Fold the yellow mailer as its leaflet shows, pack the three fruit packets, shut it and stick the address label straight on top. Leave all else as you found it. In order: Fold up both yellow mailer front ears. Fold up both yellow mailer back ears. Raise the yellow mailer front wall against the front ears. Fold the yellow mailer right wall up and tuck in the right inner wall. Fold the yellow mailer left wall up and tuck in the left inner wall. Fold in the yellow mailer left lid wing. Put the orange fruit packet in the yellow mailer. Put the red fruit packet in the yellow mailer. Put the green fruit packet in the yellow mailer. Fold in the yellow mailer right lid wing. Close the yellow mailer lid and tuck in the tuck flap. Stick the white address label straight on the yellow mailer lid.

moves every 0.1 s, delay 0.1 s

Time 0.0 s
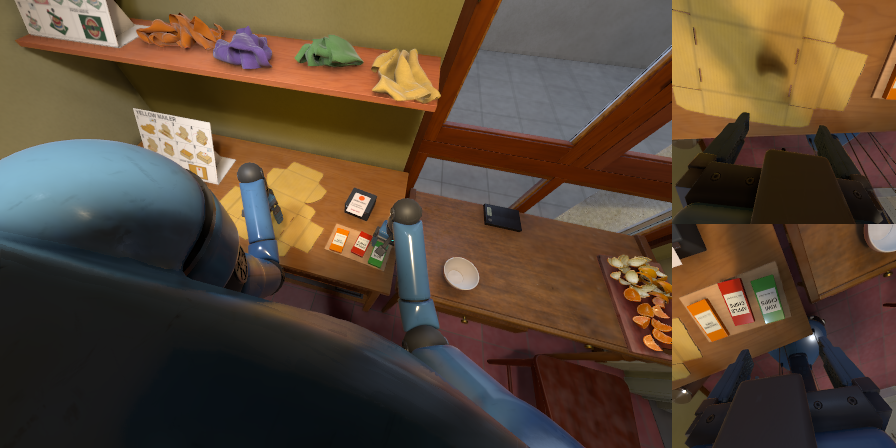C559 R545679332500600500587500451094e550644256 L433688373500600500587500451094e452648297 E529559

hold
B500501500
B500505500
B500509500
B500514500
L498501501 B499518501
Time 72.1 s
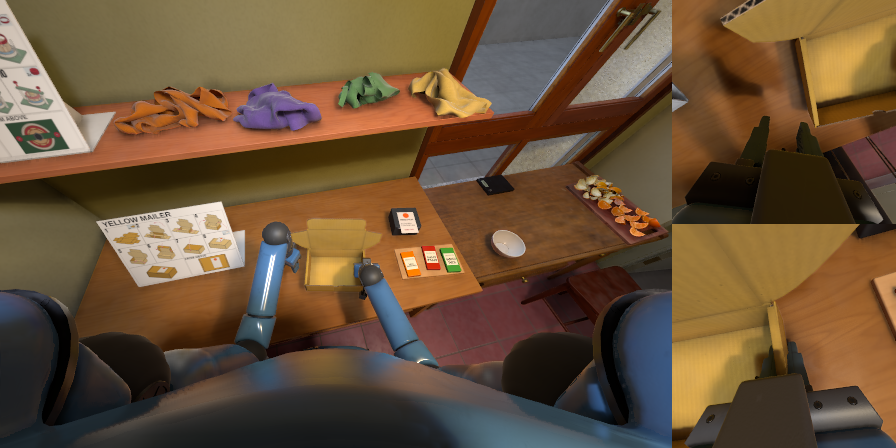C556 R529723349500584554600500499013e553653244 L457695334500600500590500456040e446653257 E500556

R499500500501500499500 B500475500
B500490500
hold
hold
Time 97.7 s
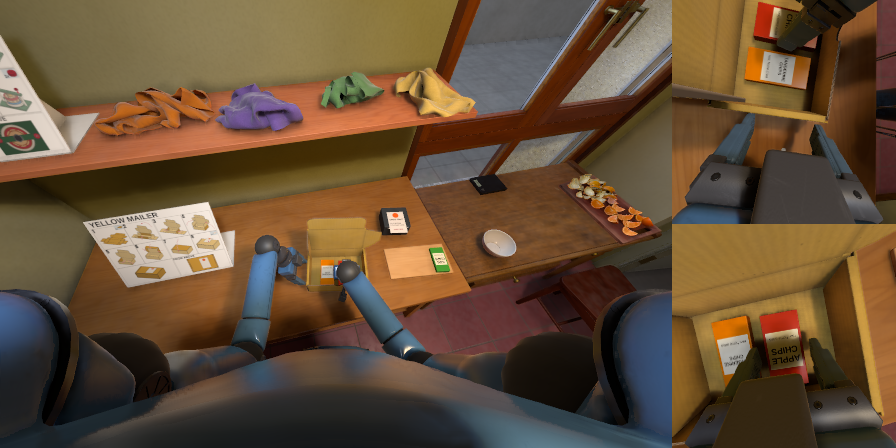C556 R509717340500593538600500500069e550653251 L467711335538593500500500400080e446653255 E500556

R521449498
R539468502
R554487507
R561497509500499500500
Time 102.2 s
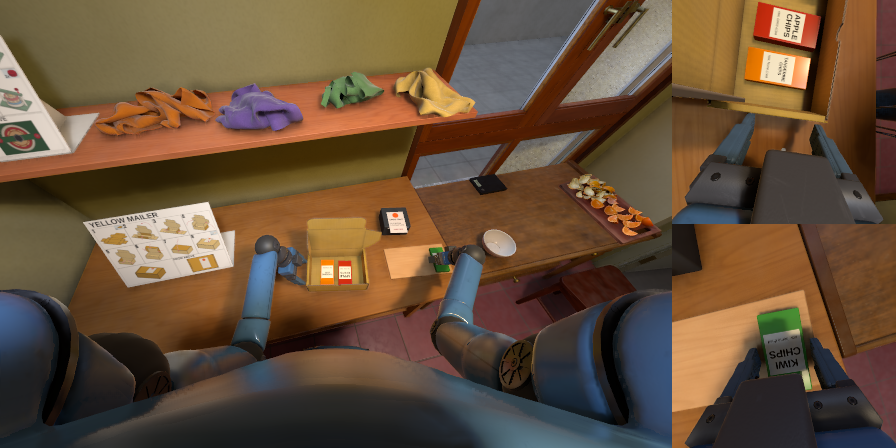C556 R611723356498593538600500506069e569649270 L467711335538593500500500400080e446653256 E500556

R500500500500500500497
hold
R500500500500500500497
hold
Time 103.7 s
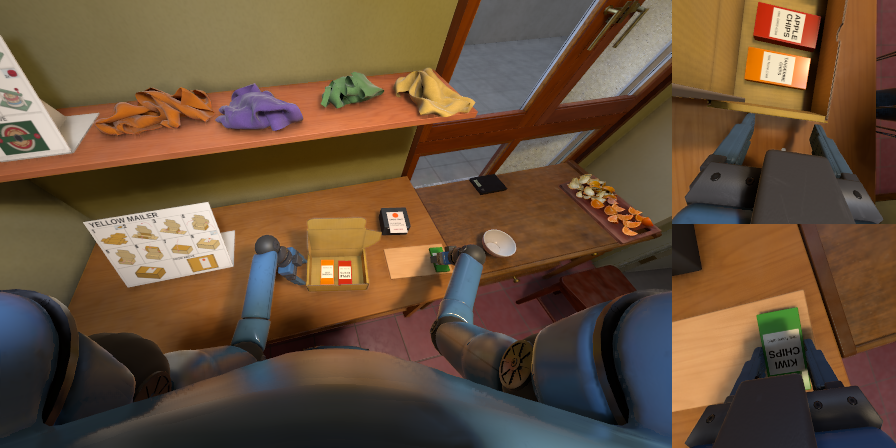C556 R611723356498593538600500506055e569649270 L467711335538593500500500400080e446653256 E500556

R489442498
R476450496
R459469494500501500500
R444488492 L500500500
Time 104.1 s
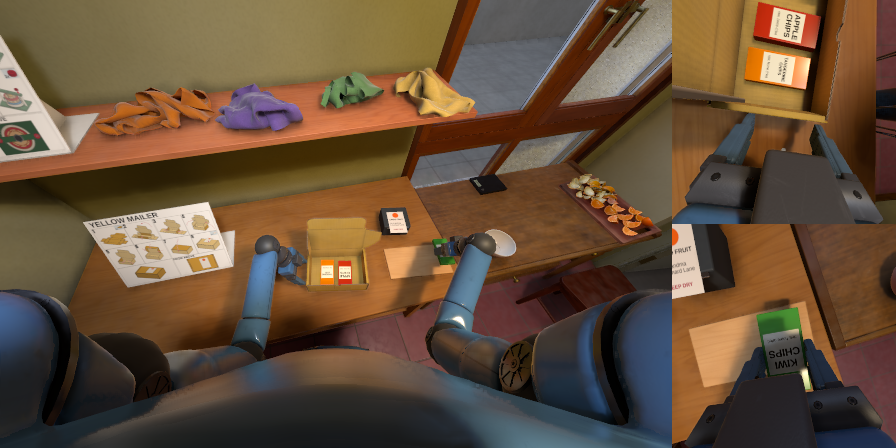C556 R606701355498593538600499506055e565650265 L467711335537593500500500400080e446653256 E500556

R438498491
R437499491500501501500
R438499491
R438500491500501500500
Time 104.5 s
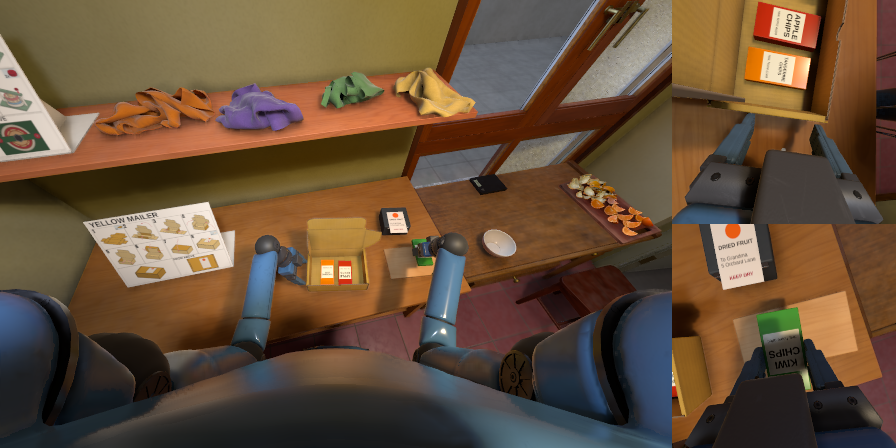C556 R581698351499593538600499504055e556653254 L467712335538593500500500400080e446653256 E500556

R438500491500501500500
R438500491500501501500
R439500491500501501500
R438500491500501501500
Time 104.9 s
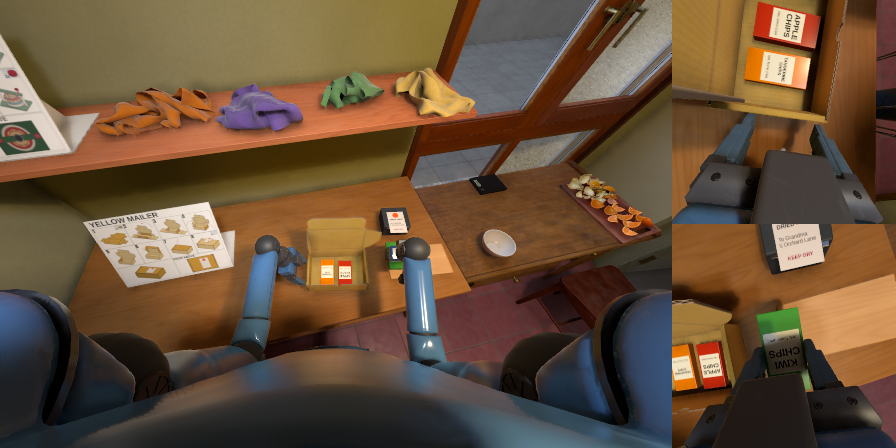C556 R553698348500593538600499502055e554653246 L467711336537593500500500400080e446653256 E500556

R438499491500501501500
R437499491
R437499492
R439502492
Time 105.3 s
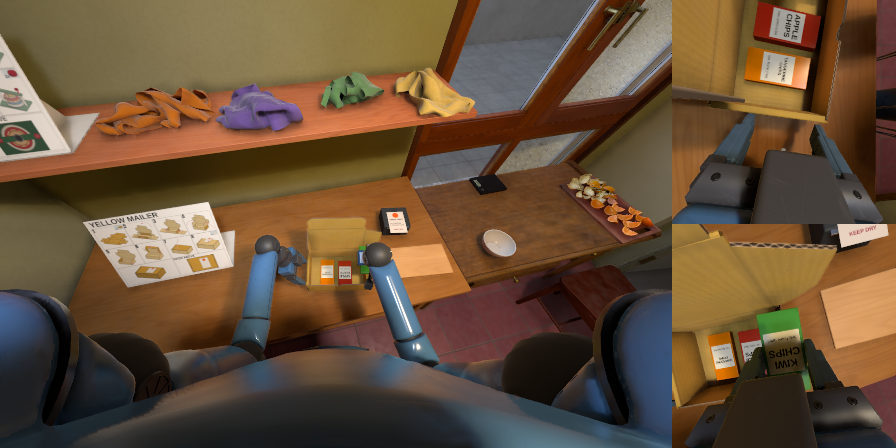C556 R526698343500593538600499500055e553653247 L467711335537593500500500400080e446653256 E500556

R444513493
R453526495
R473543499
R491553502
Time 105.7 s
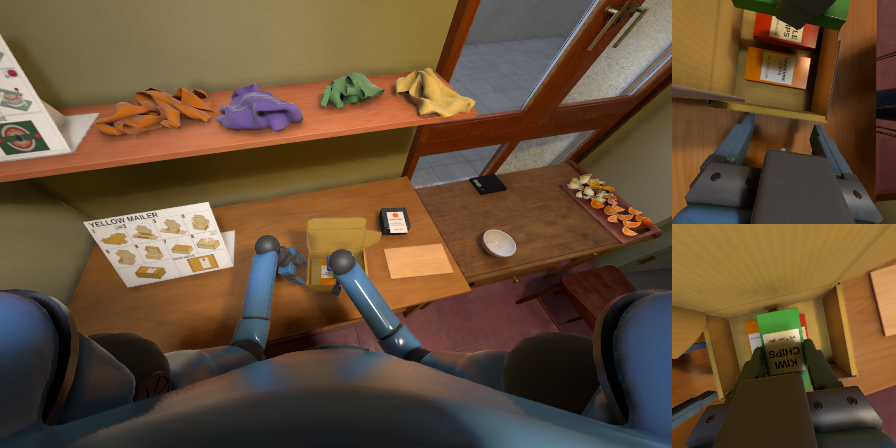C556 R502703340500593538600499500055e548653253 L467711335537593500500500400080e446653256 E500556

R500542501
R501523501
R501510500500501500500
hold
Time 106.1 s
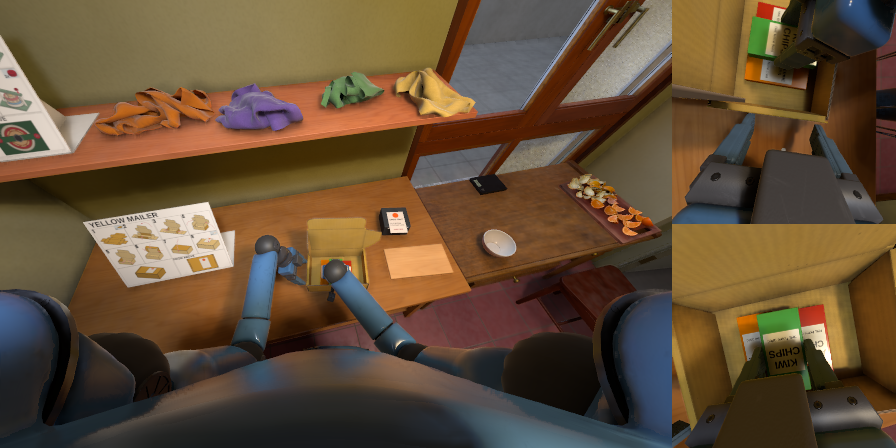C556 R499721340500593538600500501055e546652255 L467711335537593500500500400080e446653255 E500556

hold
hold
R500500500500500500514
hold
hold
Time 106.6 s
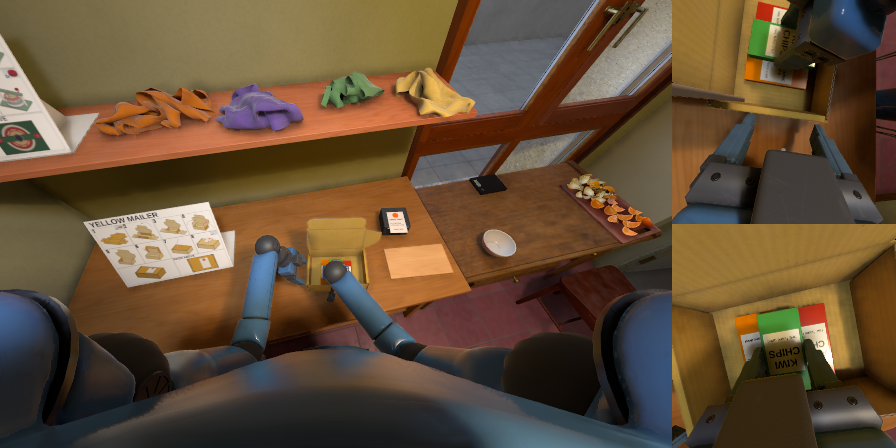C556 R499721340500593538600500500055e546652255 L467712335538593500500500400080e446653256 E500556

hold
R500500501
hold
hold
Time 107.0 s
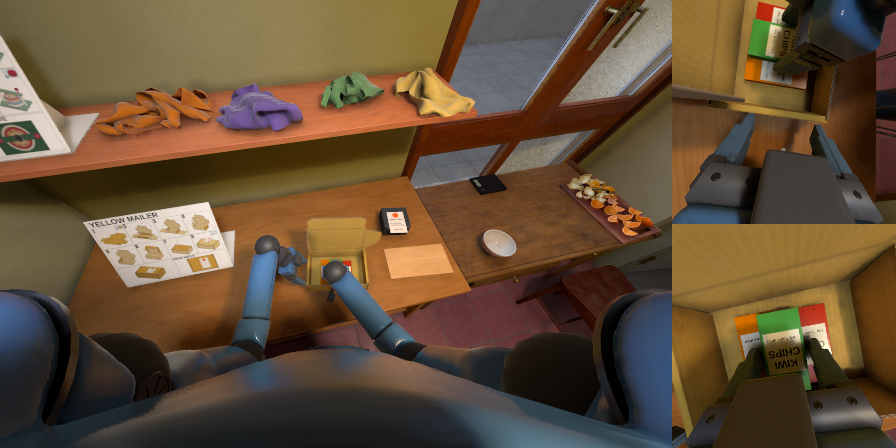C556 R499722340500593538600500500070e546652256 L467711335538593500500500400080e446653256 E500556

hold
R500480497500500500490 L499490500500500500460
R501461495500499500500 L497482500500500500460
R503455495500497501500 L498486499500500500460
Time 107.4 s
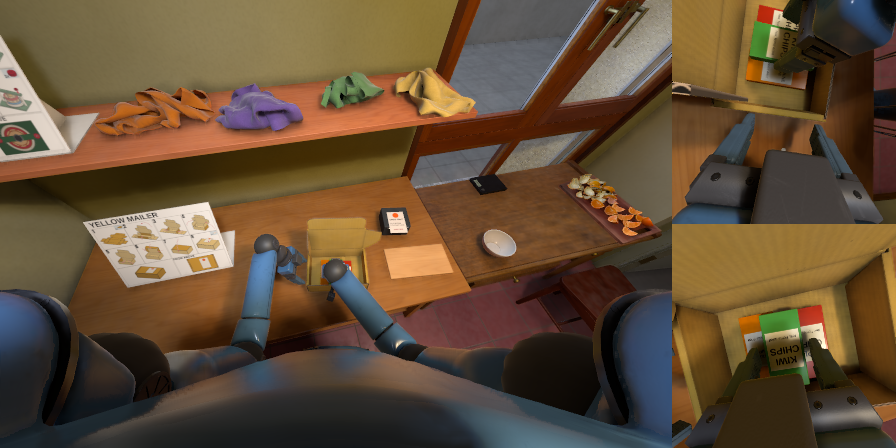C556 R499716340500593538600500500070e547653255 L467709335538593500500500400080e446653255 E500556

R508458496501494501500
R522467499503486503500 L500499500500500500460
R535478502505478505500 L500500500500500500464
R542486504506475506500
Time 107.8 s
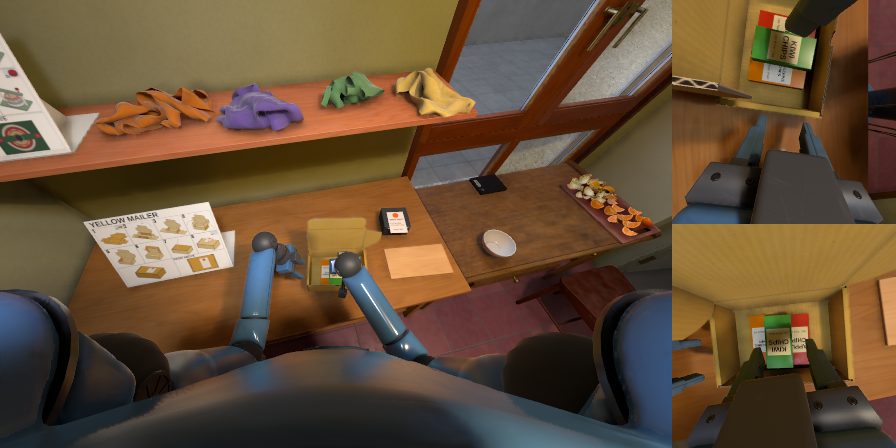C556 R506699339490591540599503516060e552653249 L466706336538593500500500400041e446653256 E500556

R544490504506474506500 L501499497
R545492504506474505500 L501497483
R544492505506474505500 L503494470500500501500
R544491505506474505500 L512494470500500506500
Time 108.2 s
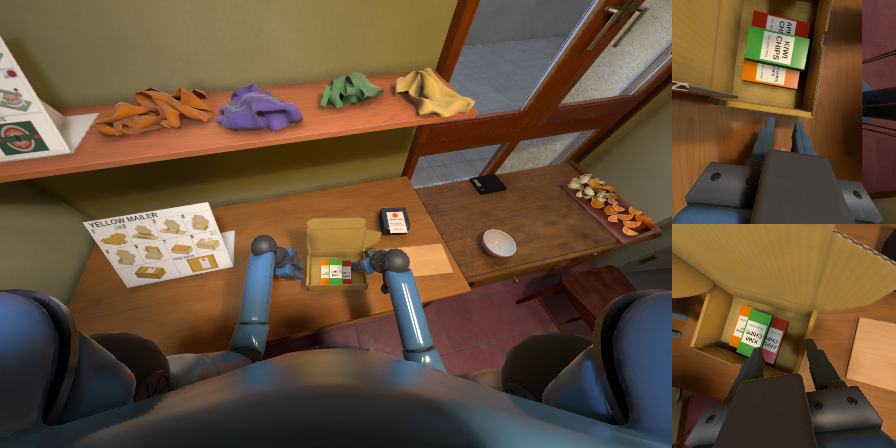C556 R525695340466586539584509553060e555653239 L466705330537593500500500400026e445653252 E500556

R544491504506474505500 L524495477500499512500
R544493505506473505500 L534497488499499516500
R544494508506473505500 L538500498499499517500
R539494516506474505500 L539504502499499517500
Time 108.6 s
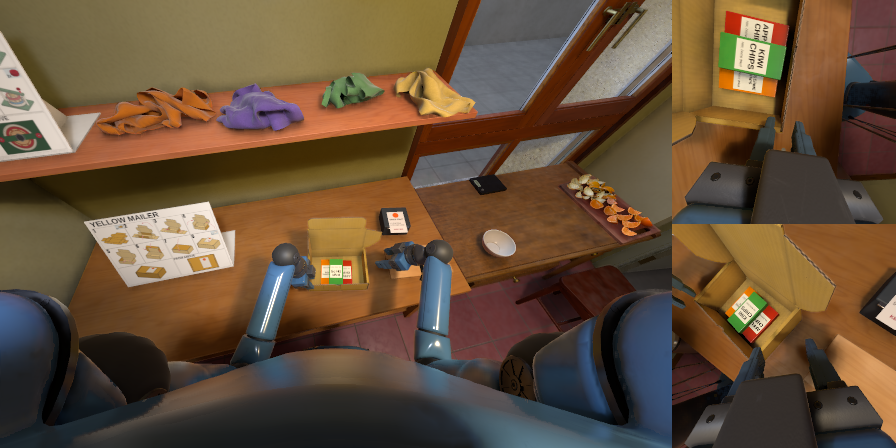C556 R545691343445579528555509583060e554653248 L478704323519598500501500400026e446653245 E500556

R531495525505474505500 L535510502500499516500
R517498535505473505500 L523522501500499509500
R503500541505474505500 L509531500
R495500542505479504500 L501522499500500500500
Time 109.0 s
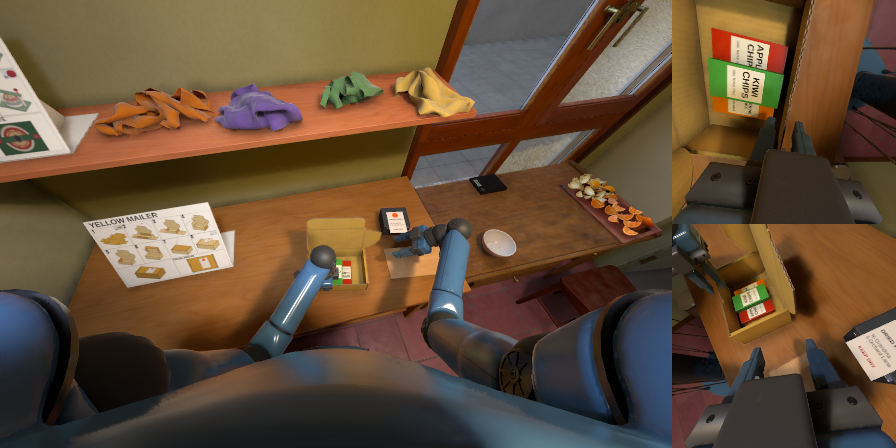C556 R555690355430571509517504598060e564649272 L490711323500600500503500400026e450653253 E500556

R493501541504485503500 L499507499
R490501540502491501500
R485501537
R474502523
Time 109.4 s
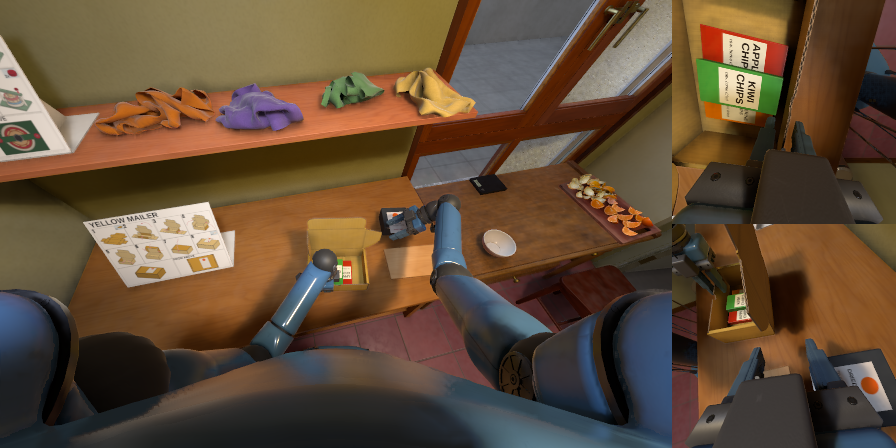C556 R552690374427568497496500600060e571634298 L491715323500600500503500400026e451653254 E500556

R463502507
R471501498
R488499497
hold
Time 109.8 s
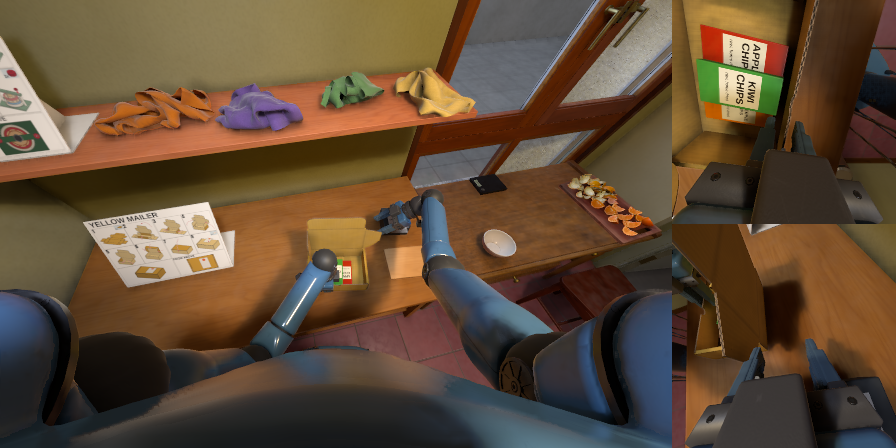C556 R540690377427569498497500600060e567632303 L491715323500600500503500400026e451653254 E500556

hold
hold
hold
hold
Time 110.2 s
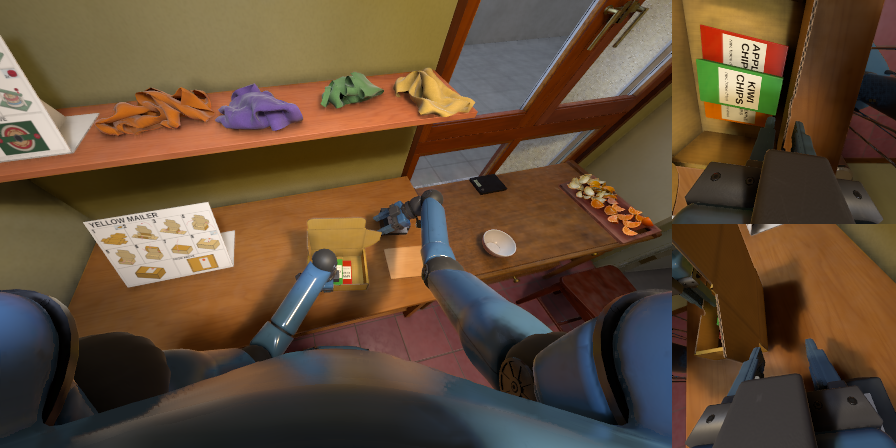C556 R540691377427568498497500600060e566633302 L491715323500600500503500400026e450653254 E500556

L500499500
hold
hold
hold
L501500500500500500474
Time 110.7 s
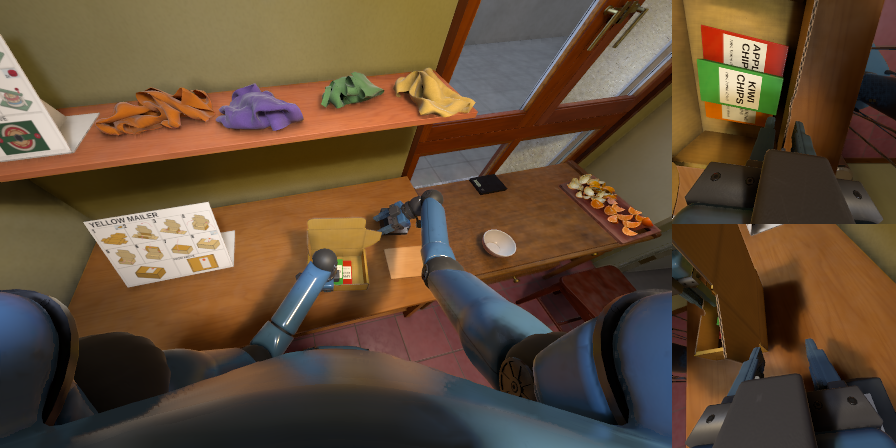C556 R540691377427568498497500600060e566633302 L491714323500600500503500400026e451653254 E500556

hold
hold
hold
hold
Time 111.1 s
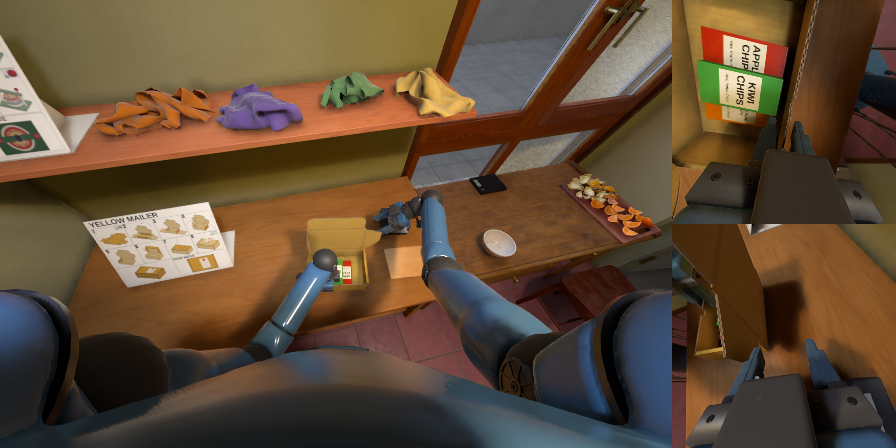C556 R540691377427568498497500600060e566633302 L491715323500600500503500400016e451653254 E500556

hold
hold
hold
R500500496 L500501500
R502500487 L500503500
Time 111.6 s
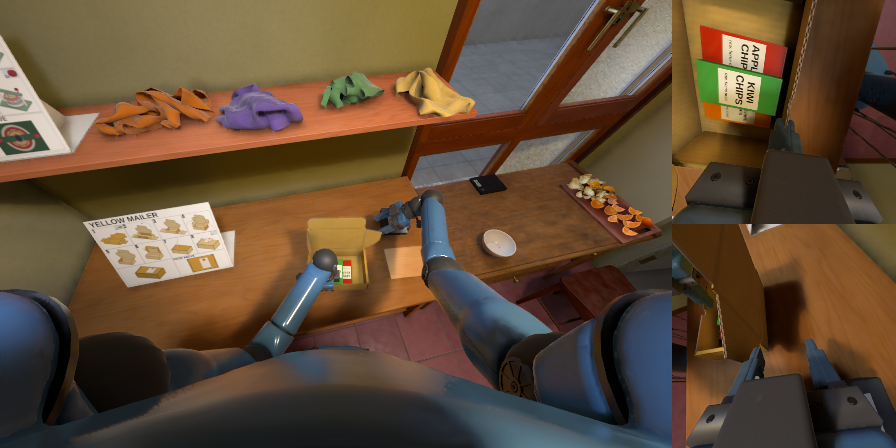C556 R540691377427568498497500600060e566633302 L491714323500600500503500400002e451653254 E500556

R502499478 L500506500
R499500475 L499509499
R493500476 L499510499
R487501479 L499511500
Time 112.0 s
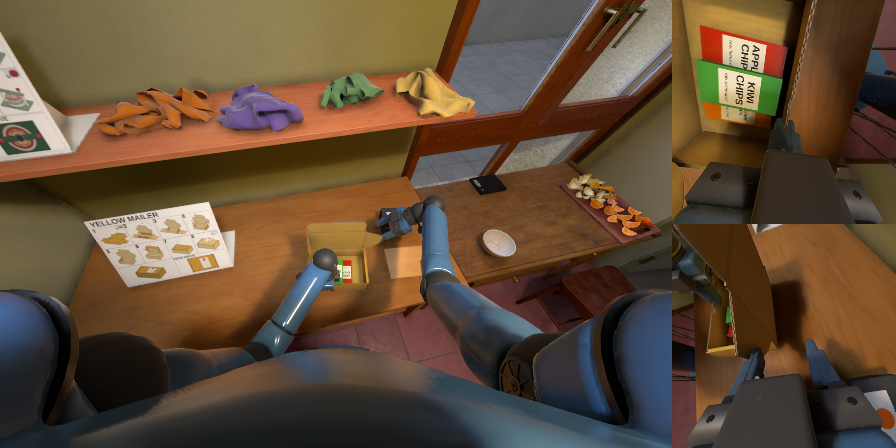C556 R540690370427569498497500600059e565639294 L491715324500600500503500400002e451653255 E500556

R481502483
R477502488
R472501493
R468501499
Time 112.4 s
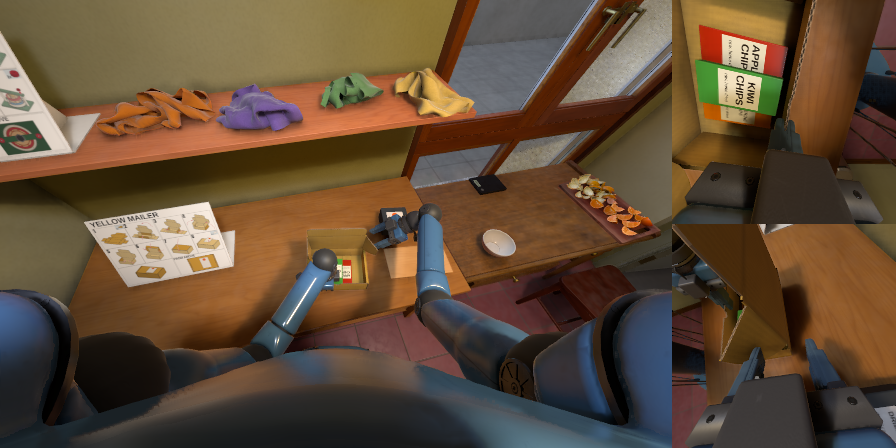C556 R534690362427569498497500600059e561645285 L491715324500600500503500400002e451653255 E500556

R470500503
R482501504500500501500
hold
hold
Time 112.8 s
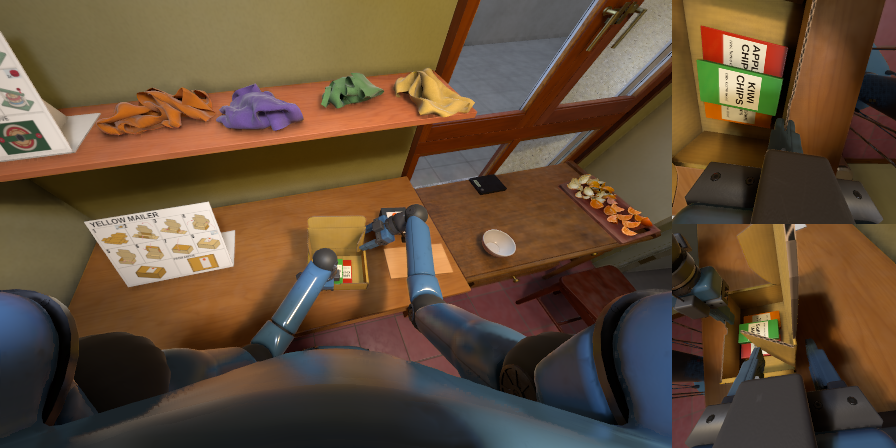C556 R523690361427568498497500600060e557646283 L491715324500600500503500400002e451653255 E500556

hold
R500500502
R500500502500500500460
R498501503500500500460
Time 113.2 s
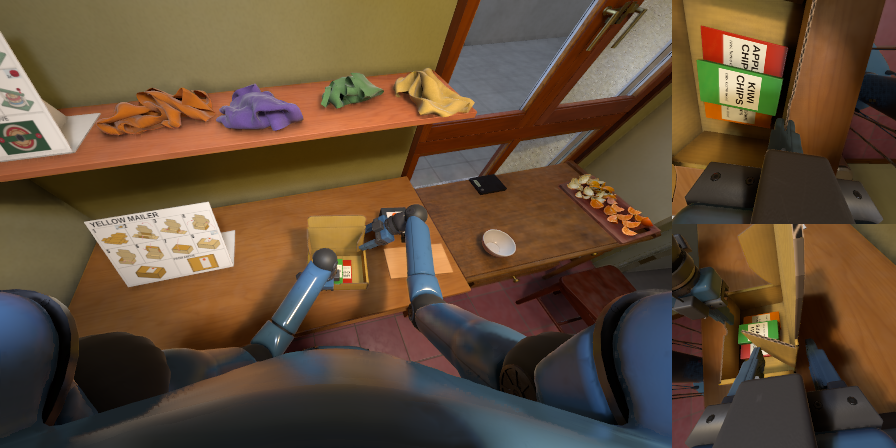C556 R523690361427568498497500600060e557646283 L491715324500600500503500400002e451653255 E500556

R496501504499500500460
hold
R499501502500501500460
R499501502500501500490
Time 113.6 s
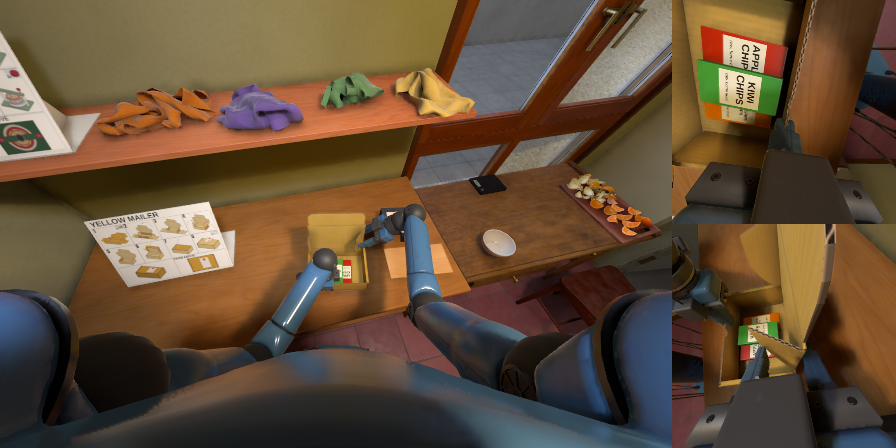C556 R522690361427568497496500600040e557645284 L491715324500600500503500400002e451653255 E500556

R499501502500500500475
hold
hold
hold
